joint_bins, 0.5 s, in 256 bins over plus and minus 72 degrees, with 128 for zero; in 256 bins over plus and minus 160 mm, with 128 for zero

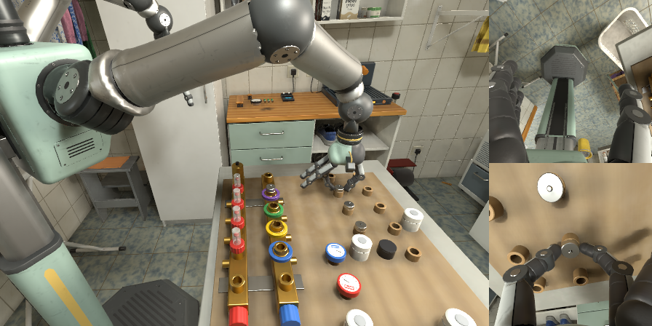R joints -41 119 10 81 -58 26 -13, 470 -616 42, 0 0 -100, -42 91 0, 22, tips 0 -21 145, 23 102 129, 0 19 147, -23 103 129. L joints 136 5 -105 106 -65 41 -76, 408 -47 239, 0 0 -100, 0 -100 0, 126, tips 0 76 145, 23 -74 147, 0 -74 147, -23 -74 147. Torso joints 739. Base. Camera -152 -726 482, 70 49 -52, 56 -83 -4

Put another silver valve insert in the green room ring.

130 128 127 129 126 128 128 10 128 136 125 128 120 135 128 115 123 128 120 134 128 128 128 128 128 128 128 255 128 128 128 128 128 128 128 128 128 128 128 128 128 128 128 128
